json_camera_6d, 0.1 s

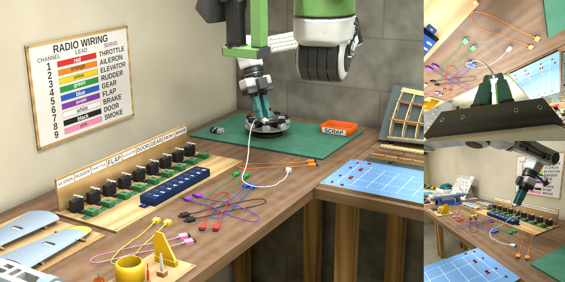R 163 -82 2061, 23 97 -4, 86 -18 47, 17. Base. Camera 756, -3 -95 -31
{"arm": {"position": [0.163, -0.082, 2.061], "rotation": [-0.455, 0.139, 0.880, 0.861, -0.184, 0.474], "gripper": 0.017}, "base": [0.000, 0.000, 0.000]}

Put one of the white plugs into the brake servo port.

{"arm": {"position": [0.157, -0.088, 2.060], "rotation": [-0.119, 0.048, 0.992, 0.990, -0.076, 0.122], "gripper": 0.000}, "base": [0.000, 0.000, 0.000]}
